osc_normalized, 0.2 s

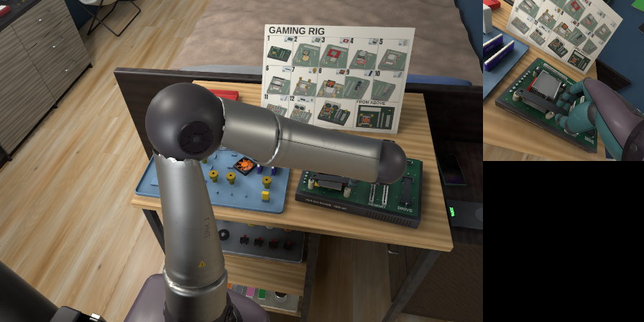R 463 -211 111, 4 10 -99, 100 0 4, 11, tips 15 34 124, 24 60 125, 6 60 125, -10 43 56, -22 42 51. Base. Camera -109 -193 774, 62 28 -73, 33 -94 -8

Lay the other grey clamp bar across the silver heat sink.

[0.001, 0.016, -0.032, 0.003, 0.002, -0.013, 1.00, 0.000, 0.000, 0.000, 0.000, 0.000, 0.000, 0.000, 0.000, 0.000, 0.000, 0.000, 0.000, 0.000, 0.000, 0.000, 0.000, 0.000, 0.000]
